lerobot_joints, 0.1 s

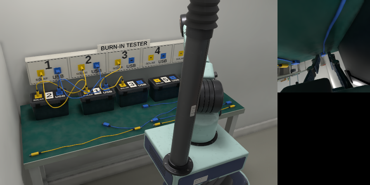R joints 22 64 -13 100 -125 37 -3, 484 -482 24, 21 -81 -55, 98 19 8, 33. Torso joints 340. Camera -530 473 795, 78 -35 -52, -39 -92 4
{"j1.pos": 22.4, "j2.pos": 63.6, "j3.pos": -12.8, "j4.pos": 100.0, "j5.pos": -124.8, "j6.pos": 37.2, "j7.pos": -2.6, "grip.pos": 24, "t1.pos": 340.4}

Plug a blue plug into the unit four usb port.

{"j1.pos": 22.5, "j2.pos": 64.1, "j3.pos": -12.8, "j4.pos": 99.7, "j5.pos": -125.2, "j6.pos": 37.5, "j7.pos": -2.2, "grip.pos": 0, "t1.pos": 340.1}
